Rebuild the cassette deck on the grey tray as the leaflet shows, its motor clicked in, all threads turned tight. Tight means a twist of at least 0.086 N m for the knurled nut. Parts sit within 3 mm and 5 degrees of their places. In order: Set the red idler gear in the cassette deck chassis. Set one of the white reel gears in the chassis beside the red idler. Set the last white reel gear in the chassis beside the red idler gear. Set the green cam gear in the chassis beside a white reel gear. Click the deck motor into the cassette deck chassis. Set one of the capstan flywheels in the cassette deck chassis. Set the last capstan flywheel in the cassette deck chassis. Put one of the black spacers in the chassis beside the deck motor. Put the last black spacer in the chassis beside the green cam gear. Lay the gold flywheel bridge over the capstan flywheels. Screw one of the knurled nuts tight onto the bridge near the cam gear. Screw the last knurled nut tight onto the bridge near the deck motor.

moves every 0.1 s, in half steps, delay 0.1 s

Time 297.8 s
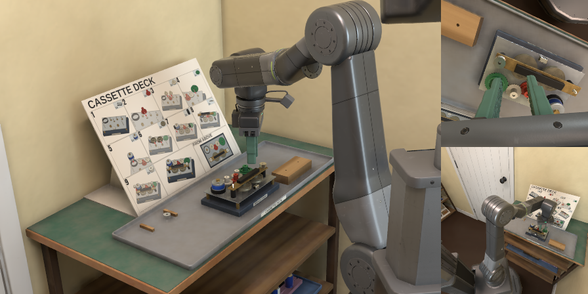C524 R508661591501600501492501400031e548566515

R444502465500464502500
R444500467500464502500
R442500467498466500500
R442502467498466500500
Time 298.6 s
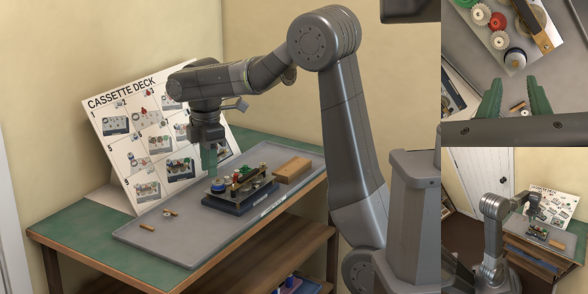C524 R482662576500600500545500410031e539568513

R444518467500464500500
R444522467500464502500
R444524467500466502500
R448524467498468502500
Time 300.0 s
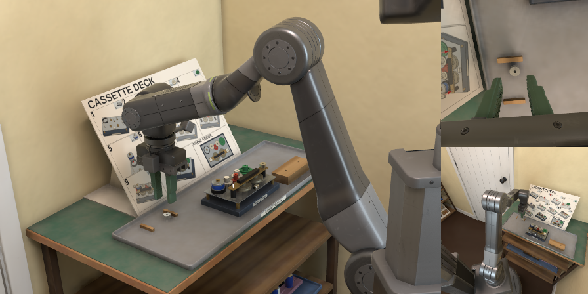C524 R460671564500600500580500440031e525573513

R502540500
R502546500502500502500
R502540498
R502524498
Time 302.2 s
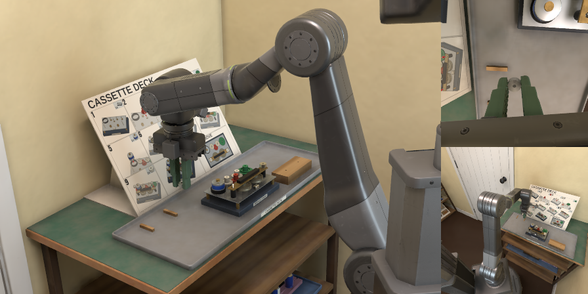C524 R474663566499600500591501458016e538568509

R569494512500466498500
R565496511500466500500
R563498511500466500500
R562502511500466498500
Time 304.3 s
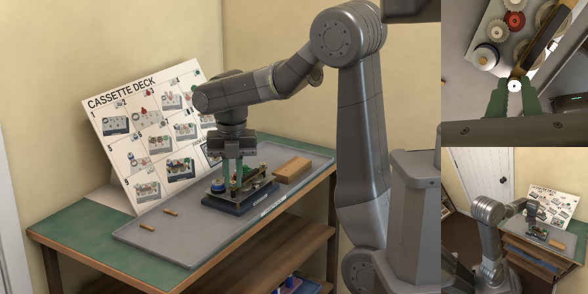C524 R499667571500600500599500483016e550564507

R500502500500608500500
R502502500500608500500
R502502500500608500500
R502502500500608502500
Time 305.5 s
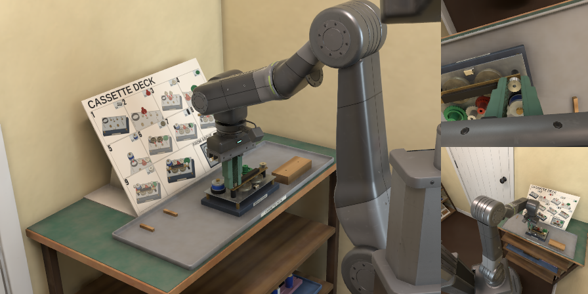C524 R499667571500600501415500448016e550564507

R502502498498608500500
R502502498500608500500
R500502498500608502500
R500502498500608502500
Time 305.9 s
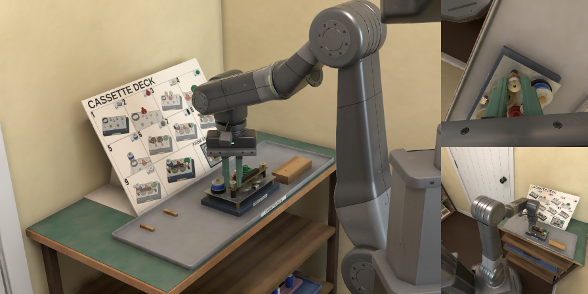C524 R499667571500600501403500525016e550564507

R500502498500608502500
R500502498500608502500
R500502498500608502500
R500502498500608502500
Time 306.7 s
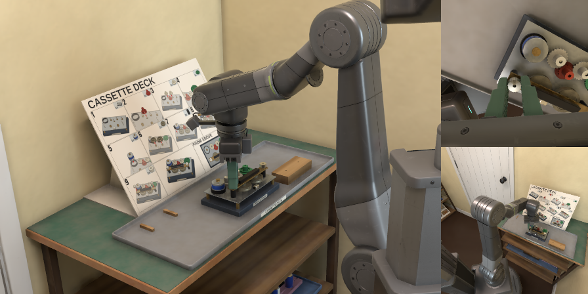C524 R499667571500600500529500596016e550564507

hold
R500502500500504500500
hold
hold
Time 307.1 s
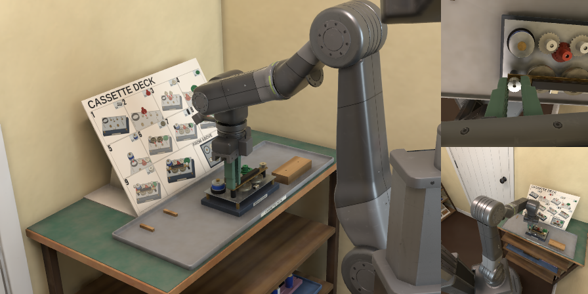C524 R499667571500600500547500588016e550564507

R500502500500500500510
R500502500500500500505
hold
hold
R502500500500492500500
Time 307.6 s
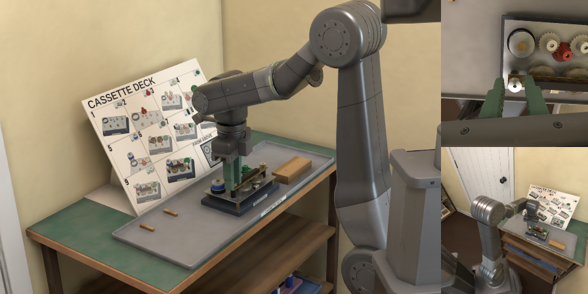C524 R499667571500600500547500588022e550564507

R502500500500454500500
R502500500500416500500
R500498500500398500500
R500498500500396500500
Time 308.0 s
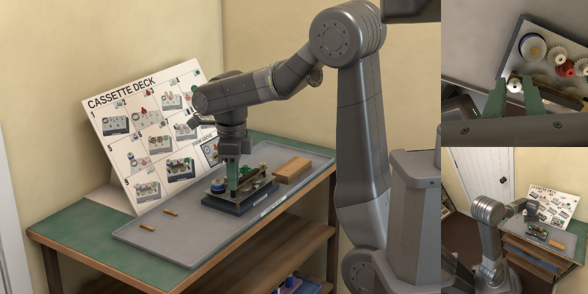C524 R499667571500600500497500600021e550565507

R502498500500396500500
R502500500500396500500
R502500498500396500500
R500500498500394500500
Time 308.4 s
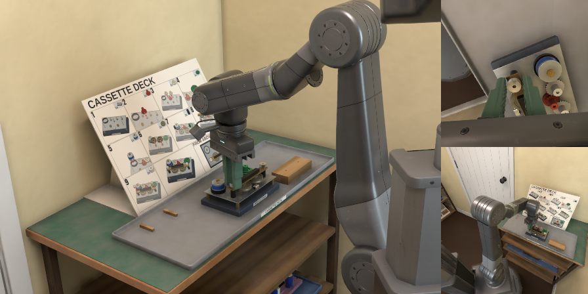C524 R499667571500600500427500569021e550564507

R500498500500394500500
R502498500500396500500
R502498500500396500500
R502498498500396500500
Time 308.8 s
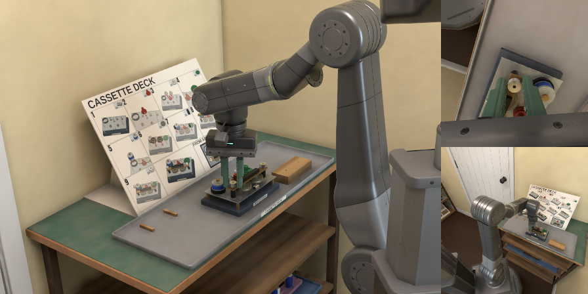C524 R499667571500600500400500497021e550564507

R500500498500396500500
R500500500502396500500
R502500500502394500500
R502498498500394498500
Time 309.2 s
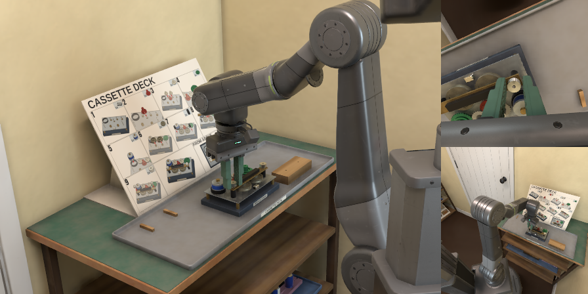C524 R499667571499600501432500427021e550564507

R502498500500396498500
R500498500500396500500
R502498500500396500500
R502500500500396500500
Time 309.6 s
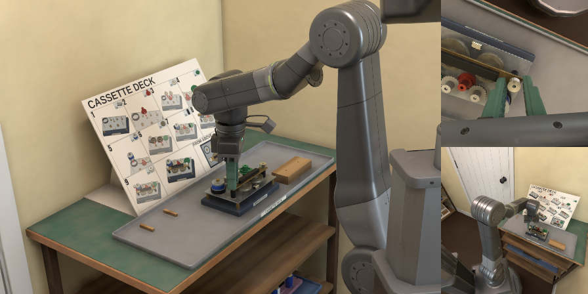C524 R499667571500600500503500400021e550564507

R502500500500396500500
R500500500500396500500
R500498498502394500500
R502498498502394500500
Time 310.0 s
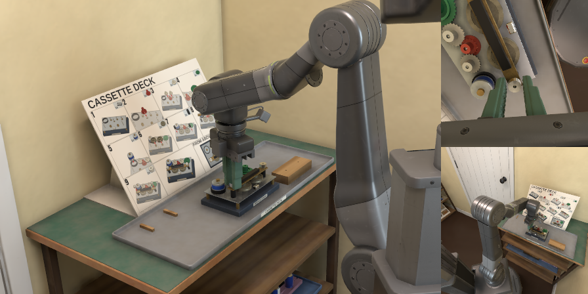C524 R499667571500600500573500432021e550564507

R502498500500396500500
R502500500500396500500
R502500500500396500500
R502500498500402500500
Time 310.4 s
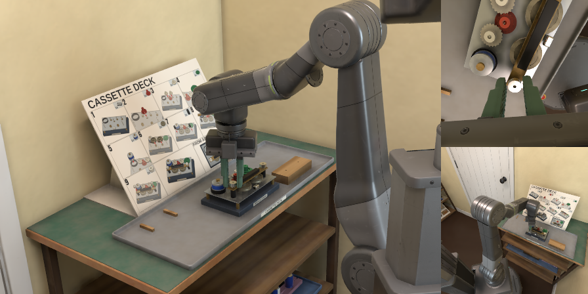C524 R499667571500600500600500503021e550564507

R500500500500438500500
hold
hold
R502498498500500500488
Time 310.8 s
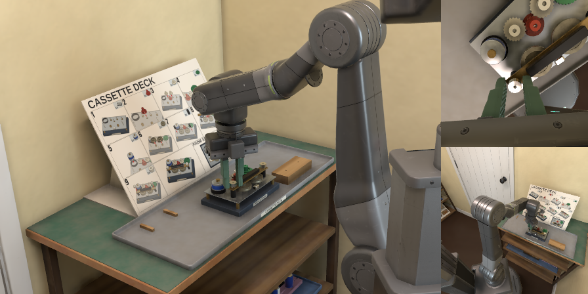C524 R499667571500600500595500530021e550565507

hold
hold
hold
R500500500500508500500
R500500500500544500500
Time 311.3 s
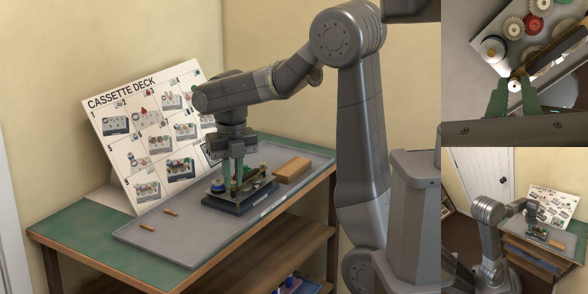C524 R499667571500600500596500530016e550564507

R500500500500582500500
R500500500500602500500
R502500500500604500500
R502500500500604500500
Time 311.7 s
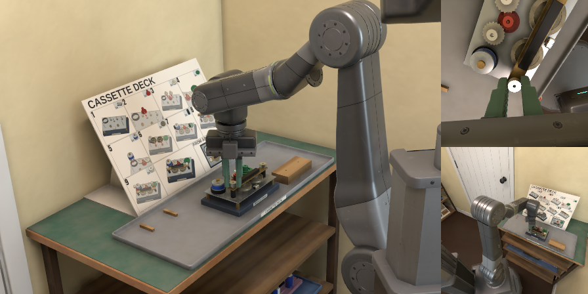C524 R499667571500600500595500470016e550564507

R502500500500604500500
R502500500500604500500
R502500500500606502500
R502500500500606502500
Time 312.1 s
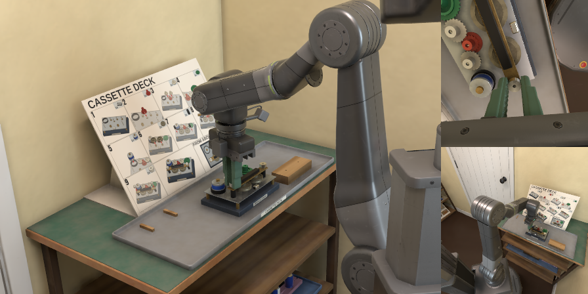C524 R499667571500600500546500411016e550564507

R502500500500604500500
R502500500500604500500
R502500498500604500500
R502500498500604500500
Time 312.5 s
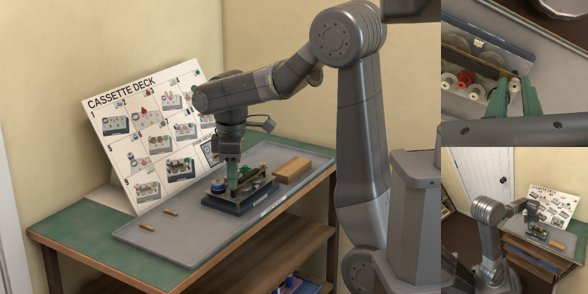C524 R499667571499600500470500405016e550564507

R502500498500606500500
R502500498500606500500
R502500498500604500500
R502500498500604500500
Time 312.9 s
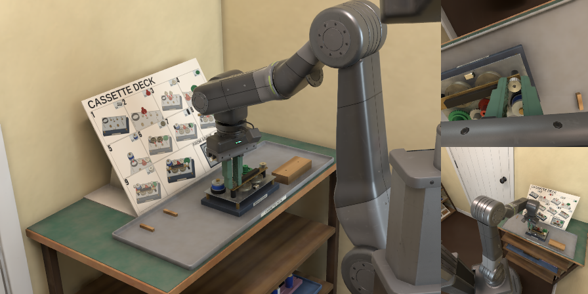C524 R499667571500600501411500454016e550564507

R502500498500604502500
R502500498500604502500
R500500498500606502500
R500500498498606502500
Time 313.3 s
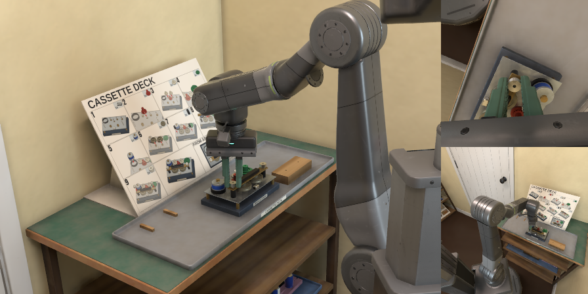C524 R499667571500600501405500530016e550564507

R500500498498604502500
R500500498500604502500
R500500498500604500500
R500500498500604500500
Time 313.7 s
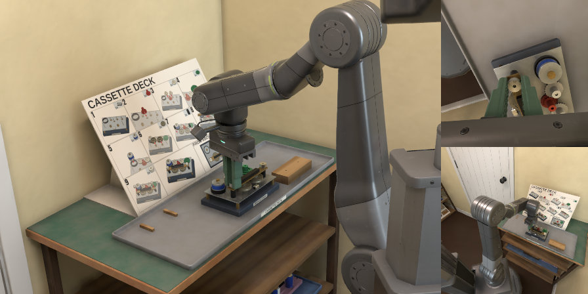C524 R499667571500600500454499589016e550564507

R500500498500606502500
R500500500500606502500
R500500500500598502500
R500500500500560500500
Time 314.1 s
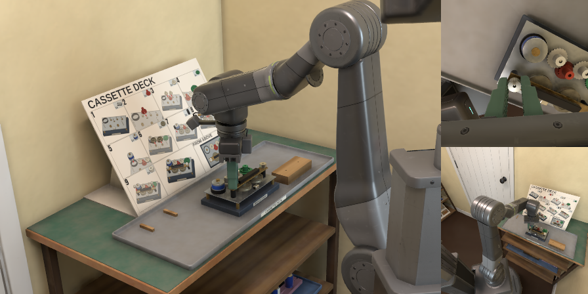C524 R499667571500600500530500595016e550564507

R500500500500522500500
hold
hold
R500500500500498500510
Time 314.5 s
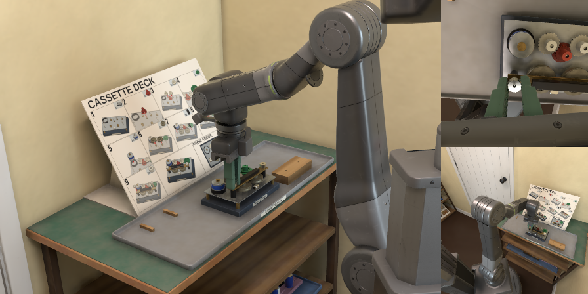C524 R499667571500600500547500588016e550564507

R500500500500498500505
hold
hold
R502500500500494502500
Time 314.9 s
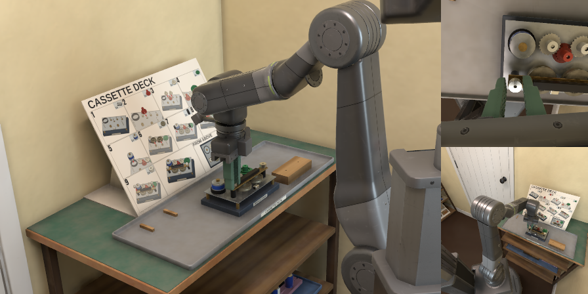C524 R499667571500600500546500589021e549565507

R502498498500458500500
R502498498500418500500
R502498500500398500500
R502500500500396500500
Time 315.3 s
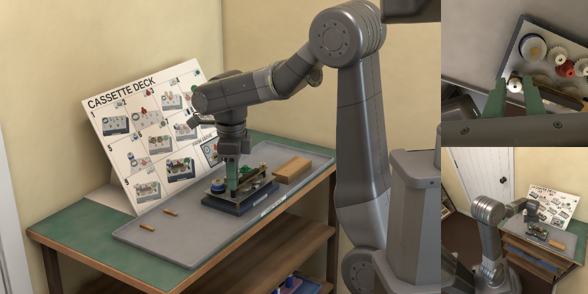C524 R499667571500600500497500600021e550564507

R500500500500396500500
R500500500500394500500
R502498500500394500500
R502498498500396500500
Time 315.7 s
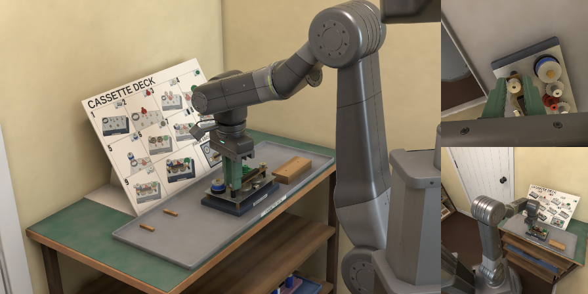C524 R499667571500600500427500568021e549565507

R502498498502396500500
R502500500502396500500
R502500500500396500500
R502500500500396498500
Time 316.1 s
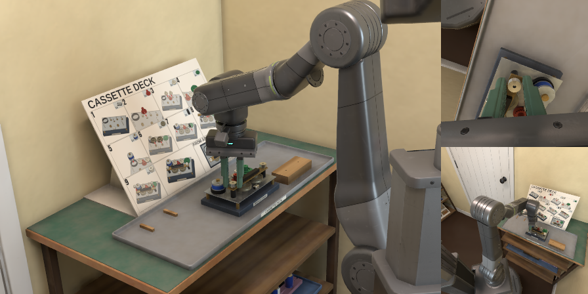C524 R499667571499600501400499497021e550564507

R500498498500394498500
R500498498500394500500
R502500500500396500500
R502500500500396500500
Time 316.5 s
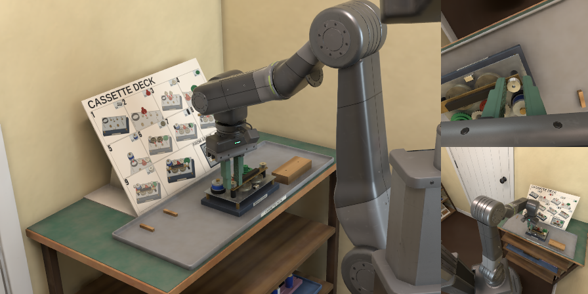C524 R499667571500600501431500427021e550564507

R502500500500396500500
R502498500500396500500
R502498500500396500500
R500500500502394500500
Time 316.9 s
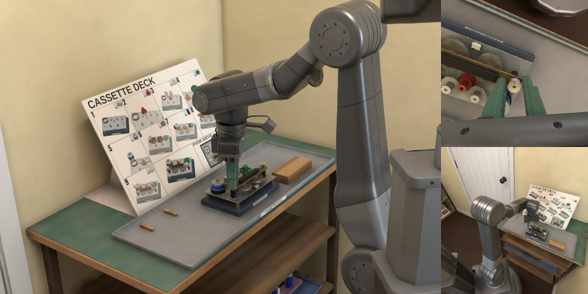C524 R499667571499600500503500400021e550564507

R500500498502394500500
R502498498500396500500
R502498500500396498500
R502500500502396500500
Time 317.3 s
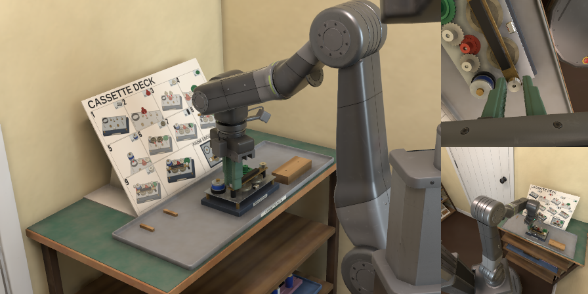C524 R499667571500600500573500431021e550564507

R500500500500396500500
R502498500500396500500
R502500500500394500500
R502500498500402500500
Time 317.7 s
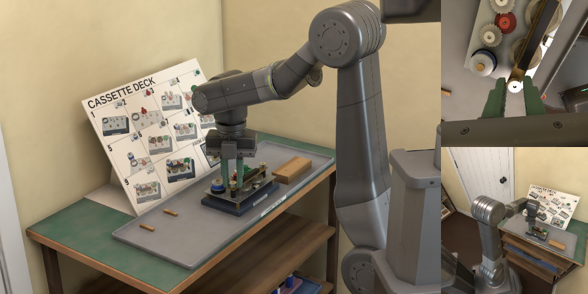C524 R499667571500600500600500503021e550565507

R500500498500440500500
R500498500502478500500
hold
R502498498500500500488
